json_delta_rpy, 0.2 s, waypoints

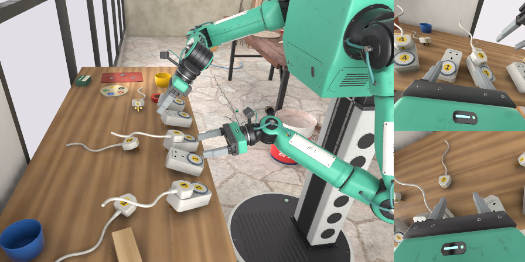R 581 -60 129, 58 4 -81, -11 -99 -13, 67. L 462 104 75, 98 -1 -22, -1 -100 1, 82. Base. Camera 633 829 572, -17 -84 -52, -98 17 5

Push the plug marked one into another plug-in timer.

{"right": {"position": {"x": 11.5, "y": -26.7, "z": -0.7}, "rotation": {"roll": 1.1, "pitch": 2.5, "yaw": -9.0}}, "left": {"position": {"x": 1.5, "y": 25.7, "z": -1.8}, "rotation": {"roll": 0.0, "pitch": 0.1, "yaw": -6.5}}}
